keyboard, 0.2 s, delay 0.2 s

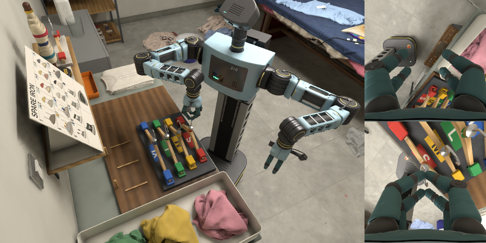R 60 856 804, 0 100 0, -97 0 25, 0, tips 19 -7 130, 19 7 130, -19 6 130, -19 -8 130. L 396 861 542, 0 100 0, -59 0 -81, 54, tips 18 35 131, 19 -35 131, -19 -34 131, -19 35 131. Base. Camera 1091, 1 75 66, 100 -2 0

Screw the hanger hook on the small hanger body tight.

R> f6 q25
